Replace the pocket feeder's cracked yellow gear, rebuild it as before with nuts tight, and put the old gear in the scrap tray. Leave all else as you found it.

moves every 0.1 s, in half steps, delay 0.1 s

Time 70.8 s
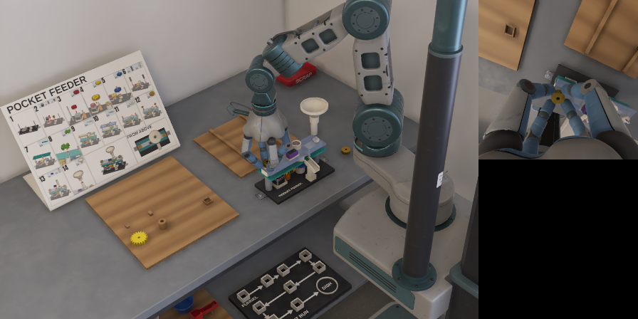C537 R497751582500600500597500526022t500479658i521500658m500520658r479500657e554643568

R500500500500492500500t500508496i488500494m500487493r511500494
R500500500500454500500t500513493i481500489m500479489r518500490
R500498500500412500500i480500489m500479489r519500490
R500498500500390500500
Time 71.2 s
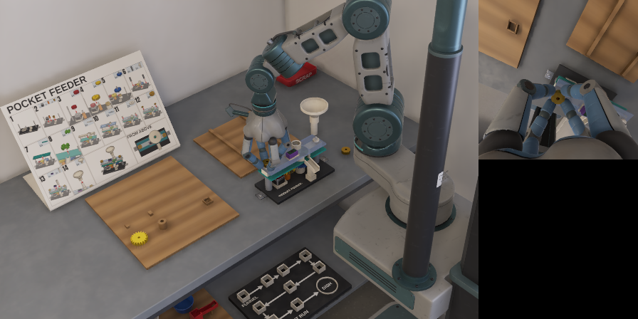C537 R497751582500600500595500532020t500480657i520500657m500519657r480500656e554644568

R500498498500388500500t500512494
R500498498500386500500
R500498498500386500500
R502498500500386500500
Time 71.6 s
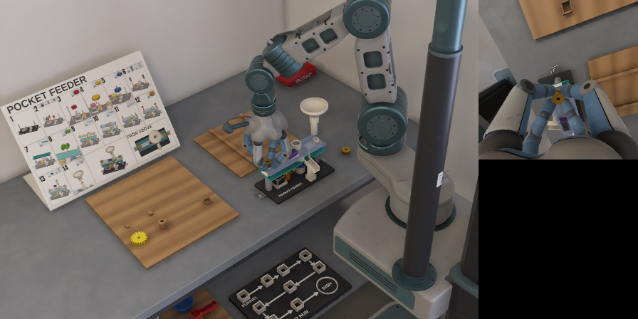C537 R497751582500600500545500590019t500480656i519500657m500518657r481500656e554644569

R502498500498386500500
R502498498498388500500
R502498498500388500500
R502498498500386500500
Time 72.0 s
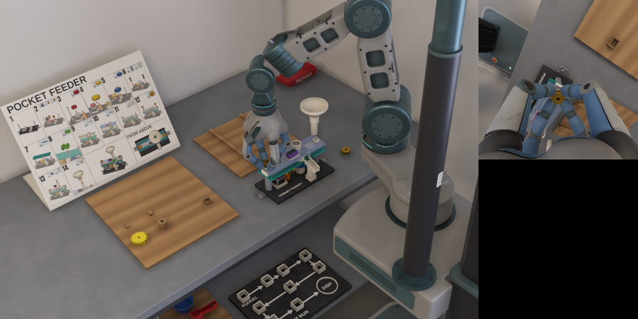C537 R497751582500600500463500593019t500481656i519500657m500518657r481500656e555644571

R502498498500386498500
R502498500500386498500
R502498500500388500500
R502498500500388500500
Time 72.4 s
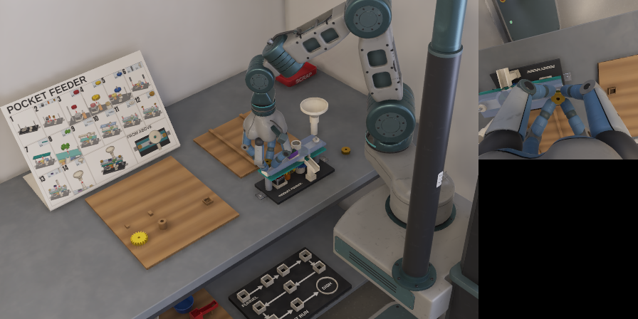C537 R497751582500600500403500525019t500481656i519500657m500518657r481500656e555645571

R502498500500386500500
R502498500502386500500
R502496500502388500500
R502496500500388500500
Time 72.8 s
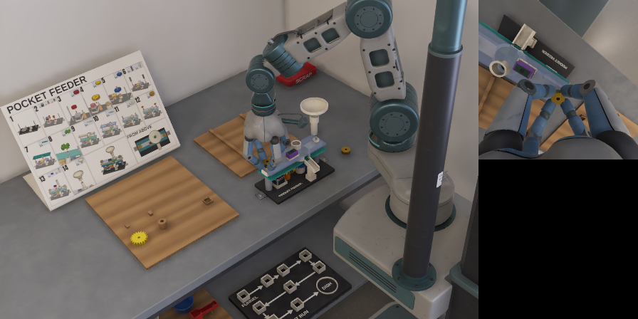C537 R497751582500600500411500454019t500481656i519500657m500518657r481500656e556645572

R502498500500386500500
R502498500500386500500
R502496500502388500500
R502496500500388500500
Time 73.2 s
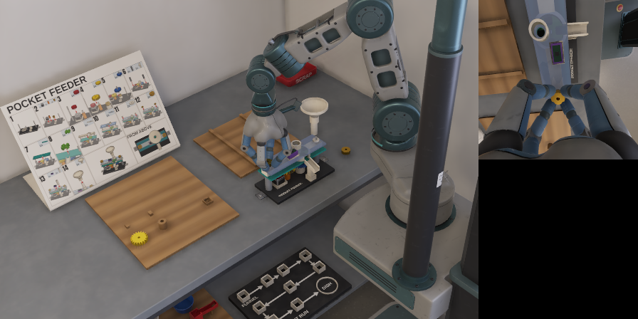C537 R497751582500600500484500401019t500480656i519500657m500518657r481500656e556645572

R502498500500386500500t500509496i485500492m500485492r514500493
R500498500500386500500t500503499i495500498m500495498r505500498
R500496500500394500500t500499500i501500500m500501500r499500500
R500498500500434502500t500497500i503500500m500503500r497500500
